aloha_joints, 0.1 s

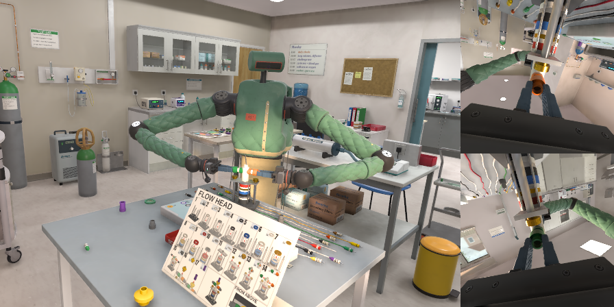R joints 53 60 -81 125 -5 22 -116, 573 -53 178, 9 100 0, -100 9 0, 19. L joints 42 59 -65 119 156 -39 83, 585 91 180, -8 -100 0, 100 -8 0, 20. Torso joints 755. Base. Camera 2131 294 642, -95 -22 -23, -24 97 5
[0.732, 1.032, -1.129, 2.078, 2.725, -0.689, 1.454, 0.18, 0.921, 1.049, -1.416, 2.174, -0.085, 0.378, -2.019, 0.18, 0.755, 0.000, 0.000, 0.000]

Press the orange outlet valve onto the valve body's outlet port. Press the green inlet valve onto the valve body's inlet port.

[0.710, 1.016, -1.103, 2.078, 2.694, -0.686, 1.480, 0.10, 0.922, 1.038, -1.419, 2.174, -0.087, 0.366, -2.018, 0.10, 0.756, 0.000, 0.000, 0.000]
